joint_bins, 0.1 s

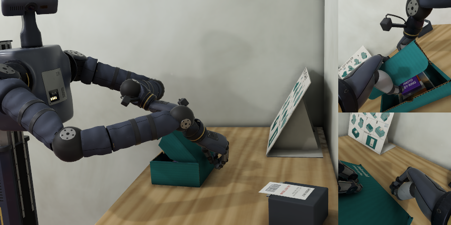R joints 59 21 -54 67 71 -56 18, 668 -34 63, -17 44 -88, 93 37 0, 0, tips 12 42 123, 22 49 125, 4 51 125, -13 51 122, -27 53 109. L joints 66 23 -78 116 15 -92 78, 546 8 128, 33 -2 -94, -94 6 -33, 76, tips 16 -7 125, 21 -98 125, 4 -99 125, -13 -97 122, -28 -96 107. Torso joints 665. Base. Camera 943 -1356 510, -29 93 -21, 96 28 -6

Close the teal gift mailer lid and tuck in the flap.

128 128 128 128 128 128 128 0 128 128 128 128 128 128 128 128 128 128 128 128 128 128 128 128 128 128 128 128 128 128 159 128 128 128 128 128 128 128 128 128 128 128 128 128 129 129 128 128 128 128
